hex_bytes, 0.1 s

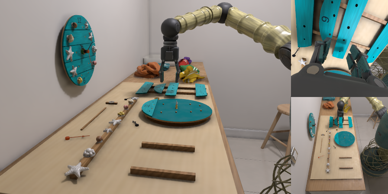R 113 225 1086, 0 100 -1, 98 0 -18, 58. Base. Camera 317, 0 28 96, 100 1 0

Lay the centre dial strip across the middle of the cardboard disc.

8D582B8388008008007AE800800800
